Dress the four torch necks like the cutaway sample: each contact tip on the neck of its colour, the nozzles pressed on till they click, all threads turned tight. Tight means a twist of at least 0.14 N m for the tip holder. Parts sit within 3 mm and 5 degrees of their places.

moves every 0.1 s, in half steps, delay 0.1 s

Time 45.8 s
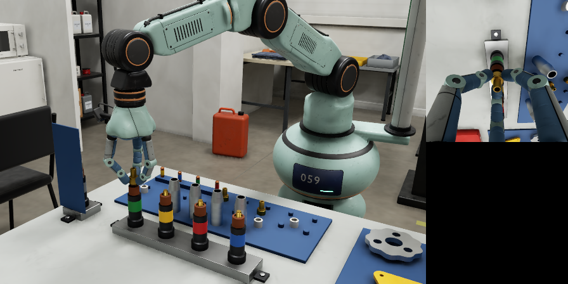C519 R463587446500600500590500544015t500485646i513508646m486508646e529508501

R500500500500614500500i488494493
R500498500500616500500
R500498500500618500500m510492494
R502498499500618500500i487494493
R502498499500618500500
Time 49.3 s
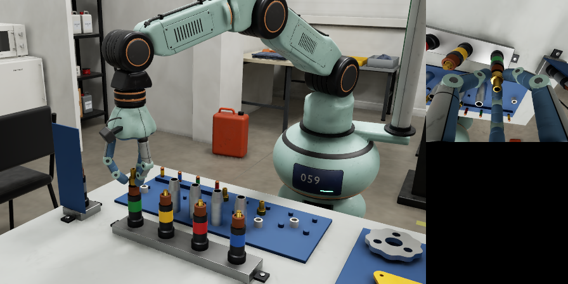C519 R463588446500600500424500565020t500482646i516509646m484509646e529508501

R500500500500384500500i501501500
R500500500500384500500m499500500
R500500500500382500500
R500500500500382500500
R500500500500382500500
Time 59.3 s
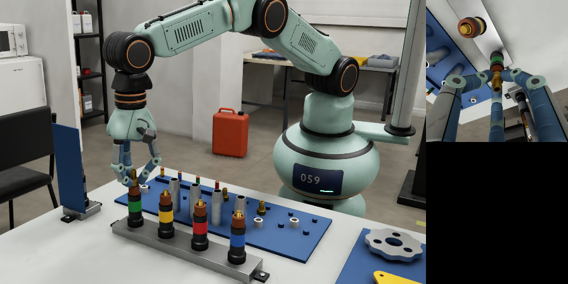C519 R463588446500600500401500511013t500486646i513507646m488507646e529508501

R502498499500616500500
R500498500500618500500
R499498498500616500500
R499498498500616500500
R500498500500616500500
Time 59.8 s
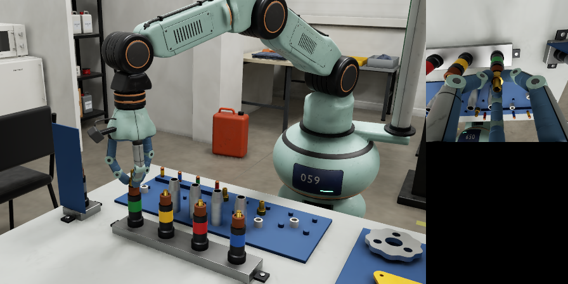C519 R463588446501600500466500594012t500486646i512508646m488507646e529509501

R500498500501618502500i473484480m528483478
R500498500501610502500t500517491i479488486m522487485
R500498500498566501500t500506497i492496496m508495496
R500498500500514500500t500499500i500501500m499501500
R500498500500454500500t500497500i502502500m497502500
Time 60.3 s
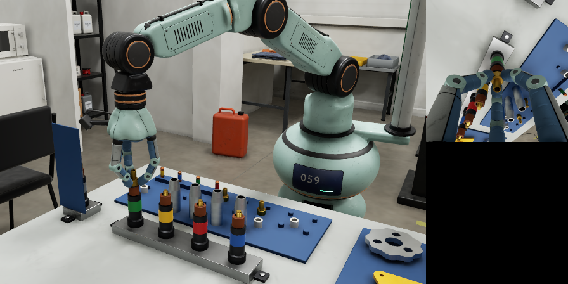C519 R463588446500600500557500582013t500486646i513508646m488507647e529508501

R500500500500408500500t500497500i503502500m497502500
R500500500500390500500
R500500500500386500500
R500500500500384500500t500499500m498501500
R500500500500386500500t500499500
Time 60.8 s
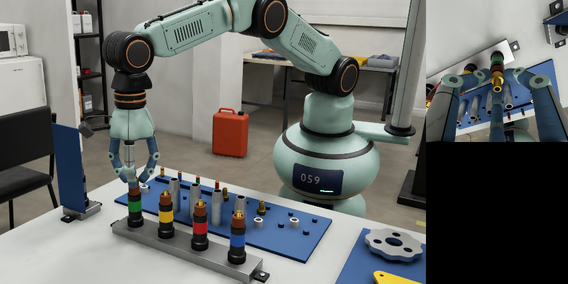C519 R463588446500600500483500598021t500482646i516510647m484509647e529508501

R500500500500386500500i501500500
R500500500500388500500t500499500
R500500500500388500500
R500500500500386500500
R500500500500386500500
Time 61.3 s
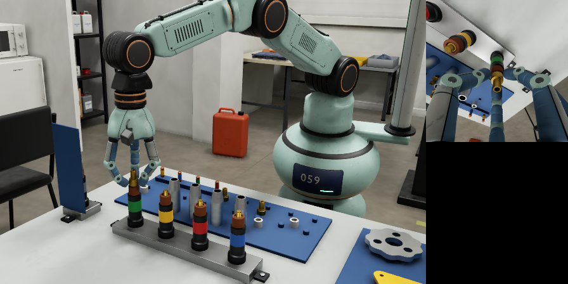C519 R463588446500600500405500531024t500480646i517510647m482510647e529508501

R500500500500388500500
R500500500500388500500
R500500500500386500500
R500500500500386500500
R500500500500386500500
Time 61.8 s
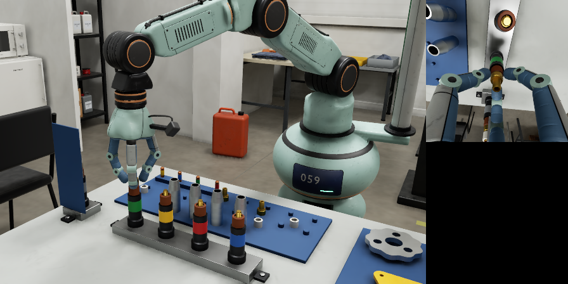C519 R463588446500600500428500430024t500480646i517510647m482510647e529508501

R500500500500388500500
R500500500500386500500t500504500i496497500m505497500
R500500500501386502500
R500500500501394502500t500504501i496497500m505497500
R500500500500434500500t500499500i495497499m505497499
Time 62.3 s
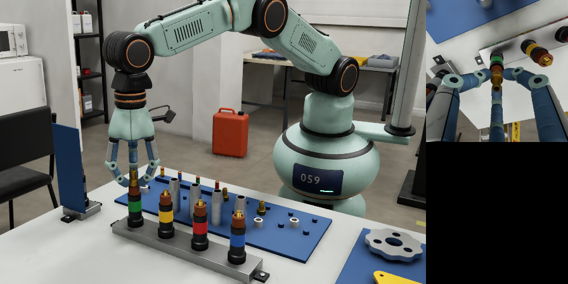C519 R463588446500600500528500404018t500483646i515508647m485508647e529508501

R500502500500476500500t500505497i493496496m507497496
Rt500514493i483490490m518491489
R500500500t500522488i475485481m527486480
R500498500500508500500t500522487i473484479m528485479
R500498500500542500500i474484480
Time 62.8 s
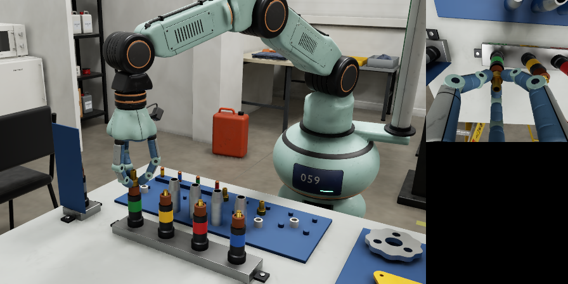C519 R463589446500600500555500416013t500485646i512508646m487506646e529508501

R500498500500578500500t500521488
R500498500500596500500m527485480
R500498500500598500500
R500498500500598500500
R500498500500598500500
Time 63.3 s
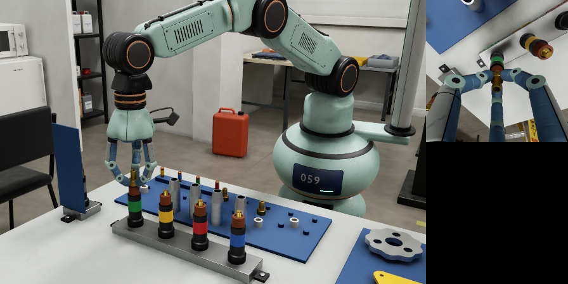C519 R463589446500600500490500401013t500485645i513507646m488507646e529508501

R500498500499598498500
R502498499499598498500
R502498499500598500500
R502498499500598500500
R502498499500598500500
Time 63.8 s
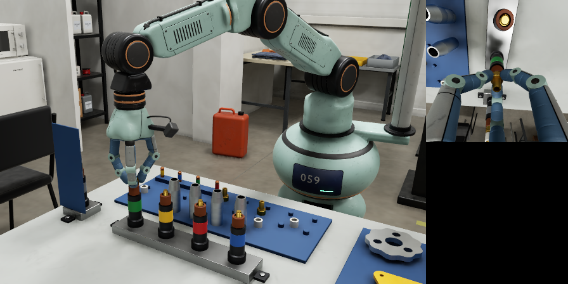C519 R463589446500600500414500449013t500485645i513507646m488507646e529509501

R502498499500598500500
R502498499500596500500
R502498499500598500500
R500498497500600500500
R500498497500594500500
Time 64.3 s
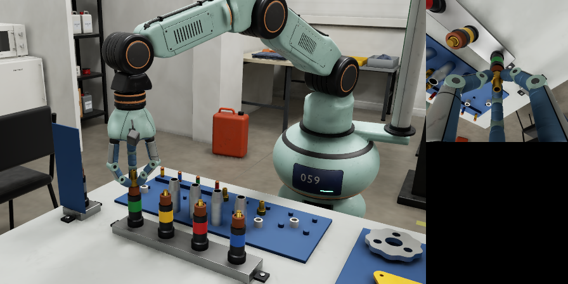C519 R463589446500600500408500538013t500486645i513506646m488507646e529508501

R499498498500568500500i472487480m525482480
R499498498500540500500
R499498498498528501500
R499498498498526501500i470489480m523479480
R499498498500518500500
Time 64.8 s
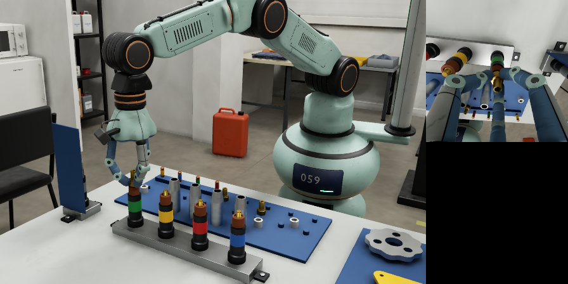C519 R463589446500600500443500582013t500486645i514504646m490510646e529508501

R499498498500512500500i470491480m522477480
R500498500500510500500
R502498499500508500500i471493481m522476479
R502498499500508500500
R502498499500510500500i471494481m521474479
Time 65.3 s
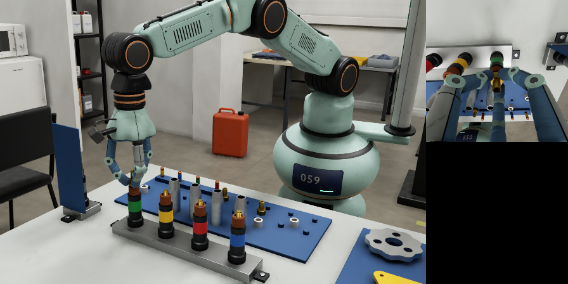C519 R463589446500600500454500589012t500486645i513503645m490511646e529509501

R503498500500518500500
R503498500500522500500i470495481m521473479
R502498499500518500500
R502498499500514500500i469497481m520472479
R500500500500500500500
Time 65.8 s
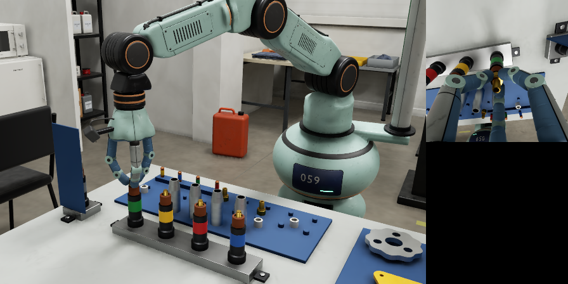C519 R463589446500600500468500595012t500486645i513503645m490511646e529509501

hold
Rt501521488i470498482m520471479
hold
Rt501521488i470499482m520470478
Rt501519489i473495483m521474479
Rt500509496i487499494m511489493
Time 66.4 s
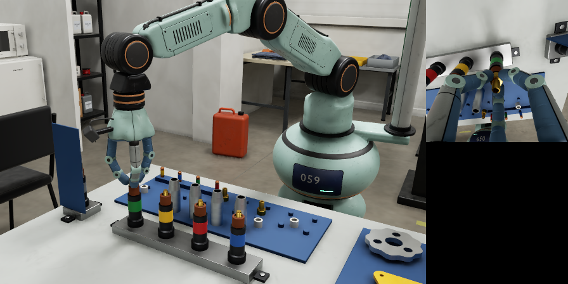C519 R463589446500600500467500594012t500486645i512505645m489510646e528509501

Rt500500499i502497500m500501500
Rt500498499i504498500m498502500
R502500499t500497500i504499500m496502500
Rt500498500i503498500
Rt500499500i503497500m498500500
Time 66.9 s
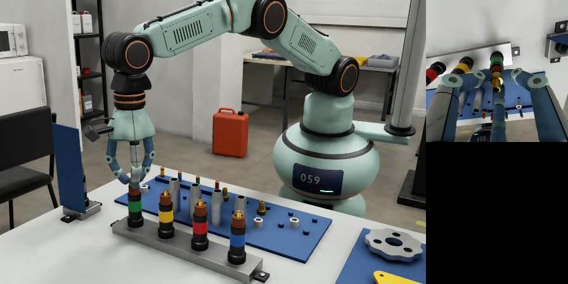C519 R463589446500600500468500595019t500482645i514508646m486512646e529509501

R500488500t500501500
R500470500t500500501i501502500m499496500
R501442502500482500500t500501500i496501499m502495499
R501418502500458500500t500505498i490498496m508493496
R516424513500442500500t500501500i499501500m500499500
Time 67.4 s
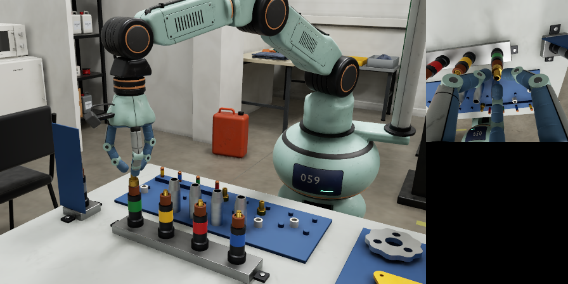C519 R463579446500600500458500591018t500482646i514507646m486509646e529507501

R537454529500434500500t500499501i503502502m497501501
R557490544500428500500
R570522554500424500500
R577544559502418499500
R577552559502416499500
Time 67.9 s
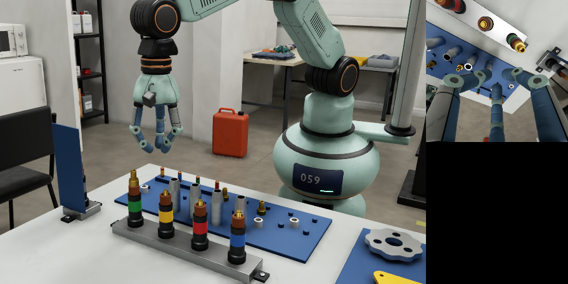C519 R477575456500600499411500545019t500482646i515509647m485509646e540488509

R574558555500416500500
R573560554500416500500
R570564554502416499500
R570566554502418499500
R569566552502422499500
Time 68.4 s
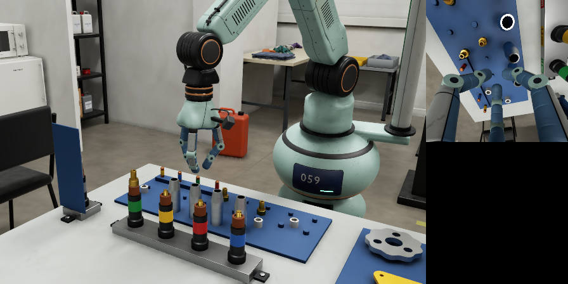C519 R497591471500600500406500467019t500482646i515509647m485509646e551477516

R565564550500426500500
R550552539500432500500
R534536526502440499500
R519518513502462499500
R505506503500486500500
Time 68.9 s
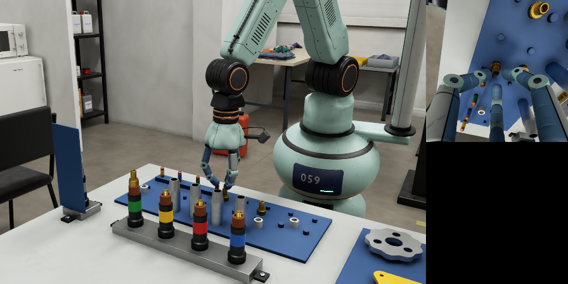C519 R511605482500600500443500418019t500482646i515509647m485509646e554474517

R500502500500496500500
hold
hold
R500508500
R501522502t500502500i498499500m501500500
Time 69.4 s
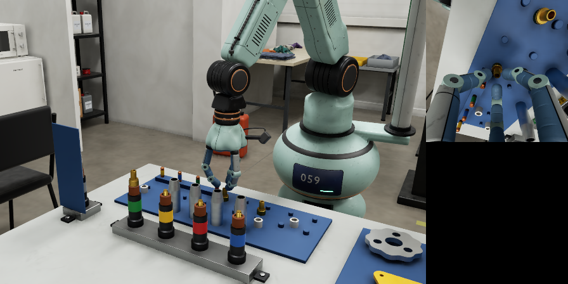C519 R511605482500600500446500416019t500482646i515509647m485509646e554474517

R501524502t500504500i495498500m504498500
R500516500t500504500i495497500
Rt500504500i495497499m504498500
R500502500t500504500i495497499m504498500
Rt500504500i497499500m504498500
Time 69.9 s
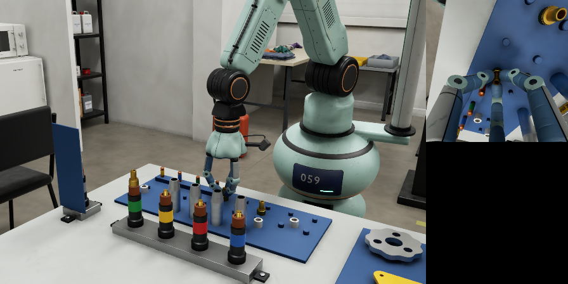C519 R511610482500600500446500416010t500487646i511506647m488507646e552477515

Rt500501499i498499499m502499499
Rt500504497i492495495m507496495
Rt500508495i487492491m512493492
Rt500509495
R500492500t500506497i491495495m508495496
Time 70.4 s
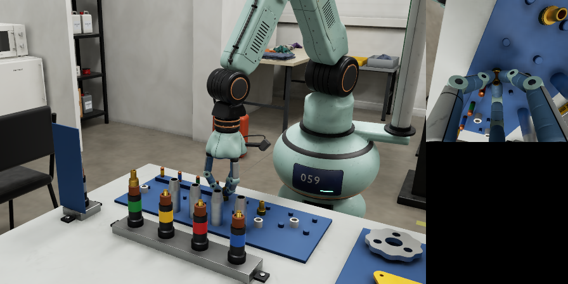C519 R511610482500600500446500416007t500488646i509505646m490506646e552477515

R500480500t500506497
R496460495500480500500
R491442486500450500500
R483434473500430500500
R473438458500420500500t500507497i491495495m510495495
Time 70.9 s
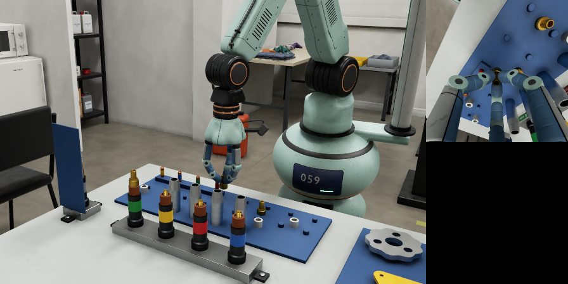C519 R510600480500600500469500405007t500488646i509505646m489506646e555473518

R464444447500410500500t500508496i489494494m511494493
R460452439500406500500t500509496i488493493m512493493
R457460435500402500500
R455466433500398500500
R454472432500396500500t500510495
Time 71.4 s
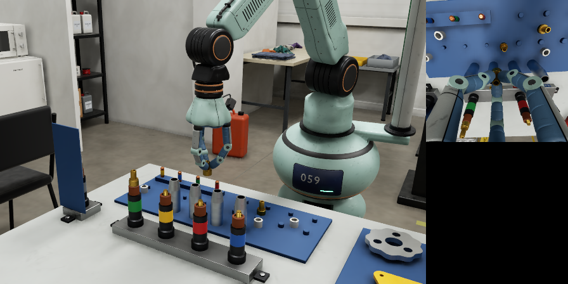C519 R499586464500600500554500416006t500488646i509505646m490506646e554475515

R456476430498396501500
R456480430498400501500
R454482429498402501500
R454488432498404501500
R457494435498410501500
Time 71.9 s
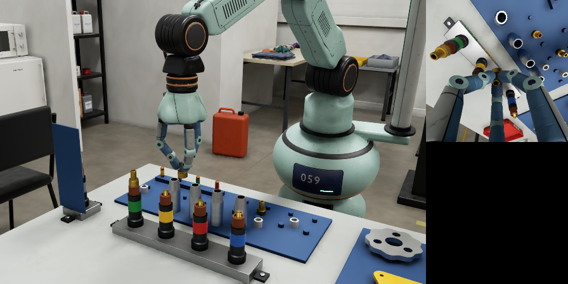C519 R487580445500600500600500496006t500489646i509505646m490506646e545487505

R468502451498418501500
R480508470498426501500
R491506486498452501500
R496502495498482501500
Rt500507496i491495495m509494495
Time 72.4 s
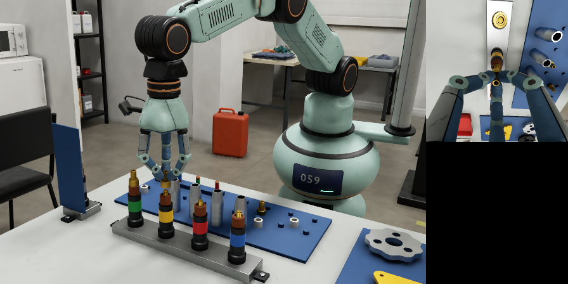C519 R480581435500600500583500555006t500489646i509505646m490506646e539500498

R500500500500500500500t500506497i492496496m508495496
hold
hold
R500502503m508495495
R500506503
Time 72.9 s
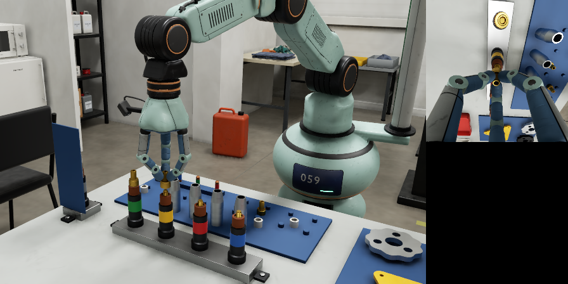C519 R480581435500600500583500555007t500488646i509505646m489506646e539500498

R500508503
R500510500
R500510500
R500510500
R500506500
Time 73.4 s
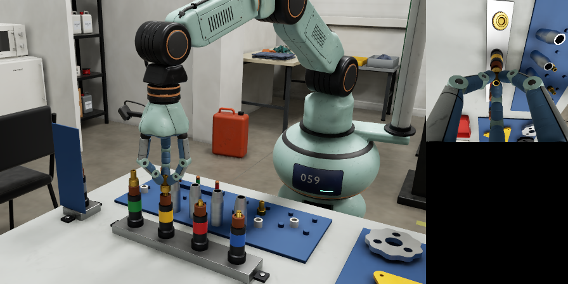C519 R480583436500600500583500555007t500488646i509505646m489506646e539500498

hold
hold
R500502500500550500500t500507497i491494495m509495495
R500502500500598500500t500508496i490493494m510494494
R500502500500614500500t500509496i488493493m511492494
R501502502500616500500t500509495m511491493
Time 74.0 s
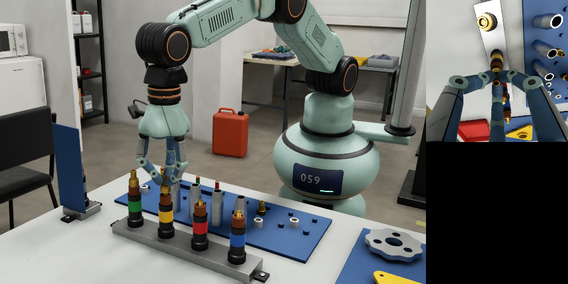C519 R480584436500600500598500522007t500489646i509505646m490507646e539500498

R502502499500618500500
R502502499500620500500
R502502499499616498500
R502502499499618498500
R500502500500618500500
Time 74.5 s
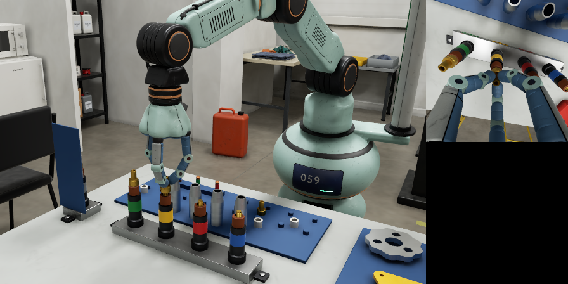C519 R481584436500600500563500422006t500488646i509504646m490506646e539500498

R502502499502618499500
R502502499502618499500
R499502498500618500500
R499502498500618500500
R500502500500616500500
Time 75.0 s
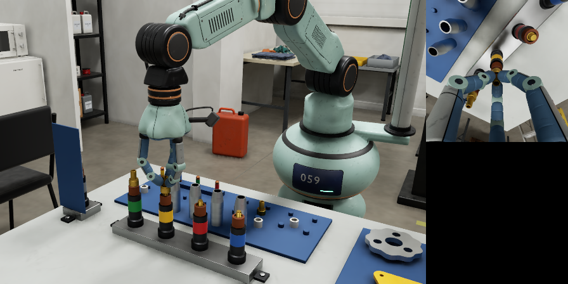C519 R481584435500600500457500410006t500489645i509504646m490506646e539501497

R499502498500618500500
R499502498498618501500
R500502500498616501500
R500502500500616500500
R499502498499618498500i487494493m510490493
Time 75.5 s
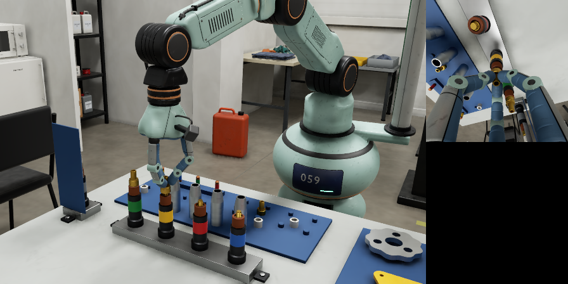C519 R480584435500600500400500498006t500489645i509505646m490506646e539501497

R500502500500618500500
R500502500500620500500
R500502500500618500500
R500502500500616500500
R500502500500618500500
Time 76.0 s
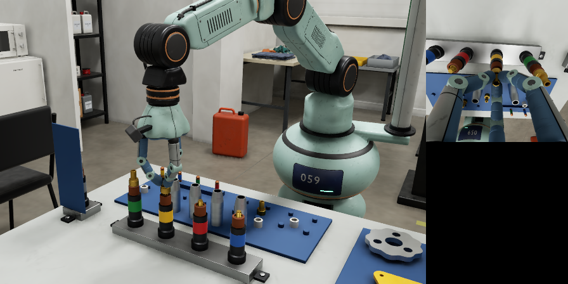C519 R480584435500600500455500589006t500489645i509505646m490506646e538501497

R500502500500618500500
R500502500500608500500t500507497i491495495m508493495
R500502500500568500500t500502499i497498498m503498498
R500502500500514500500t500499500i501501500m499501500
R499502498500452500500t500497500i503502500m497502500
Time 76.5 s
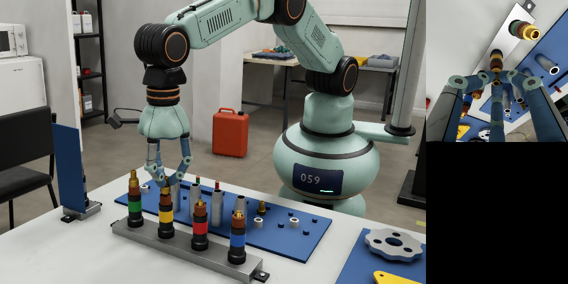C519 R480584436500600500547500588007t500488646i509505646m490506646e538501497

R499502498498406501500t500495500i504503500m495502500
R502500499498386501500t500493500i508505500m494503500
R502498499500382500500t500495501i506504501m496502501
R500500500500382500500
R500500500500384500500m499501501
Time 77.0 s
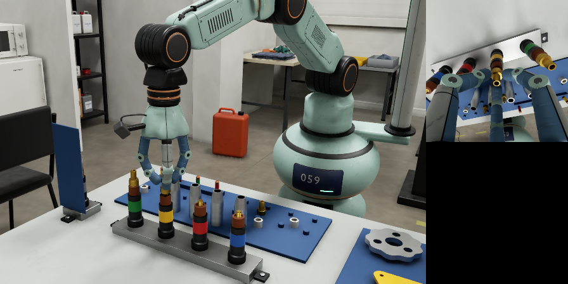C519 R480584436500600500469500595022t500481646i516509646m484509646e539501497

R500500500500382500500
R500502500500382500500
R500504500500384500500
R500504500500384500500
R500504500500382500500
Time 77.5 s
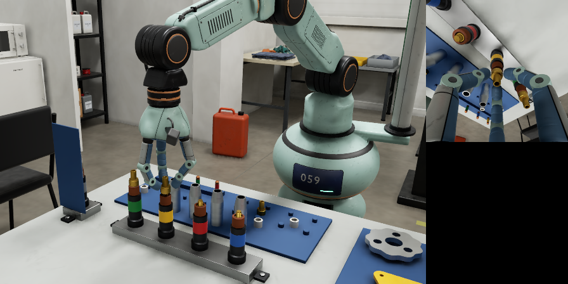C519 R480585436500600500401500514024t500480647i517510647m483510647e539501497

R500504500500384500500
R500504500500382500500
R500504500500384500500
R500504500500384500500
R500504500500384500500
